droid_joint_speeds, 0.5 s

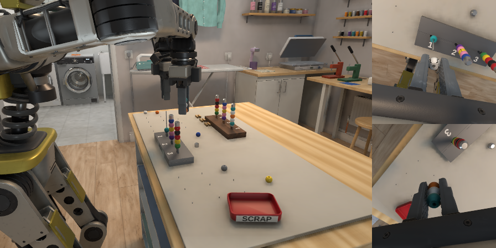R joints 103 37 -99 104 -80 86 -88, 432 -135 1017, 0 0 -100, 45 89 0, 17. L joints 97 30 -94 104 -84 88 -96, 414 85 1004, 0 0 -100, 17 -98 0, 17. Torso joints 436. Base. Camera 290 -798 1213, 21 92 -33, 98 -22 0

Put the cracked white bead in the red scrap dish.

[0.00, 0.00, 0.00, 0.01, 0.00, 0.00, 0.00, 1.00, 0.00, -0.01, 0.00, -0.01, 0.00, 0.00, 0.00, 1.00, 0.000, 0.000, 0.000, -0.319]
